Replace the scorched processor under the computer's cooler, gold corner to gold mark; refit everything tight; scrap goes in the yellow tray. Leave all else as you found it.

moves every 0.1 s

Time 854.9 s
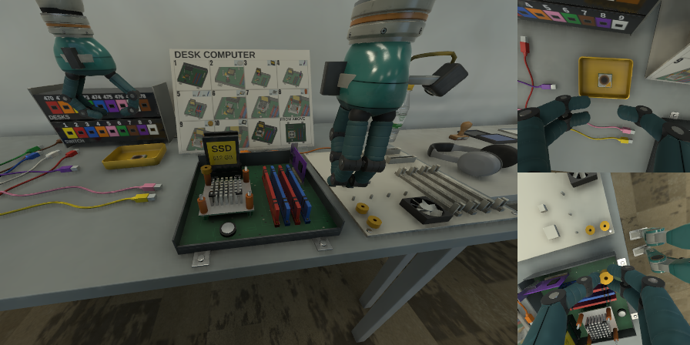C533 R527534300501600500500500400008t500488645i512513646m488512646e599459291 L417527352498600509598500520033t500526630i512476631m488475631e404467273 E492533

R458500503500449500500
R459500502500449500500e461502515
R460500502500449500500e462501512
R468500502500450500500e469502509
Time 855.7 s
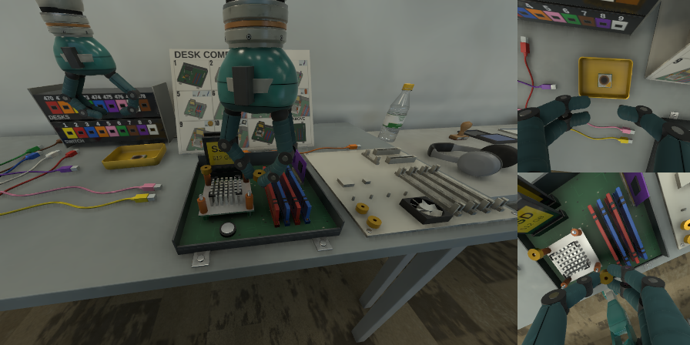C533 R499535302500600500596500472008t500488645i512513646m488512646e572462299 L417527352498600509598500520033t500526630i512476631m488475631e404467273 E492533

R490513501500497500500
R495508500
hold
hold
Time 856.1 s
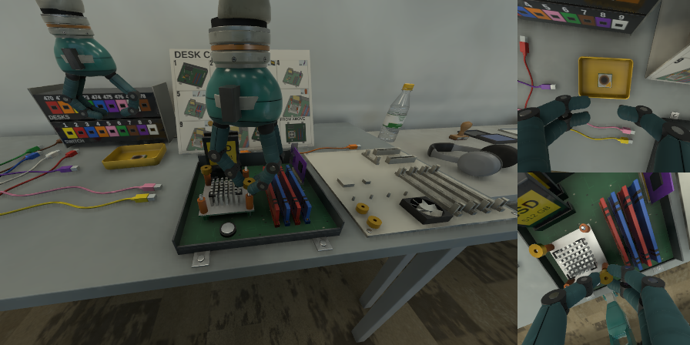C533 R496539302500600500597500475008t500488645i512513646m488512646e569464300 L417528352498600509598500520033t500526630i512476631m488475631e404467273 E492533

hold
R500503500
R499506500
R499507500
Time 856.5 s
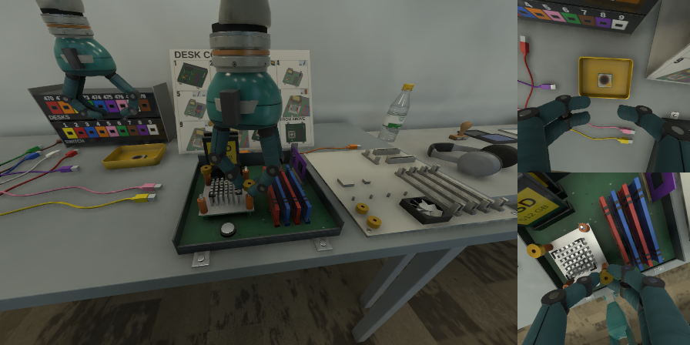C533 R496540302500600500597500475008t500488645i512513646m488512646e569465300 L417528352498600509598500520033t500526630i512476631m488475631e404467273 E492533

R500506501500504500500
R501504501500522500500
R501501501500542501500
R501500501500552501500e502501500
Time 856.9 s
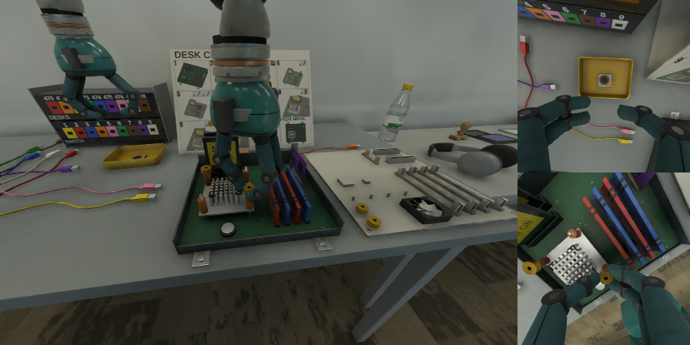C533 R496542302500600500584500446008t500488645i512513646m488512646e569467300 L417527352498600509598500520033t500526630i512476631m488475631e404467273 E492533

R502500501500555500500
R502500501500554500500
R502500501500554500500
R502500500500554501500e501501500
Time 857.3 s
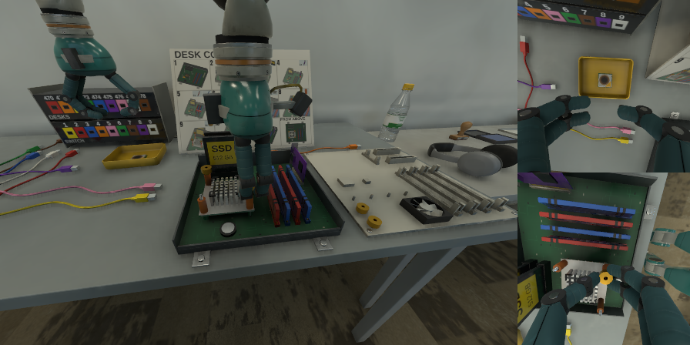C533 R497542302500600500530500404008t500487645i512512646m488512646e570468300 L417527352498600509598500520033t500526630i512476631m488475631e404467273 E492533

R501500500500555501500
R501500500500554500500
R501500499500554500500
R501500499500555500500e501501500
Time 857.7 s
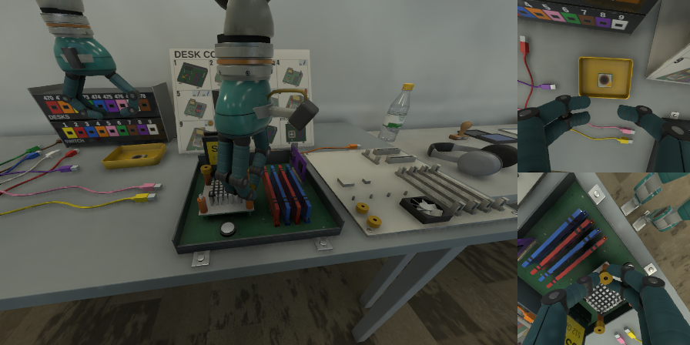C533 R497542302500600500443500418008t500487645i512512646m488512646e570469300 L417527352498600509598500520033t500526630i512476631m488475631e404467273 E492533

R501500499500555501500
R501500499500554501500
R500500499500554500500
R500500499500555500500
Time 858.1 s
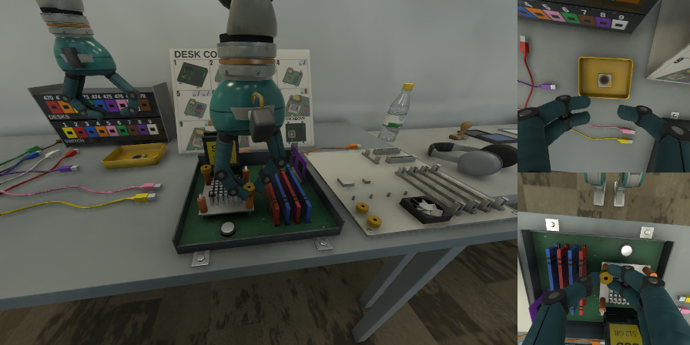C533 R497541302500600500401500484008t500487645i512513646m488512646e571470300 L417527352498600509598500520033t500526630i512476631m488475631e403467273 E492533

R500500499500554500500e500501500
R500500499500554501500
R499500499500554501500
R499500499500555500500
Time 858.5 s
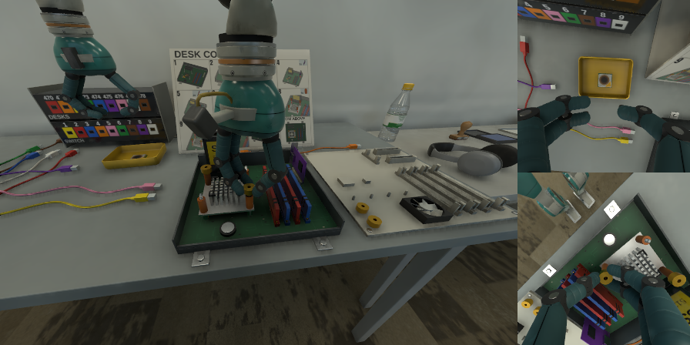C533 R497541302500600500414500552008t500487645i512512646m488512646e571472299 L417527352498600509598500520033t500526630i512476631m488475631e403467273 E492533

R499500500500554500500e498503500
R499500500500554501500
R499500500501554501500
R499500501500554500500
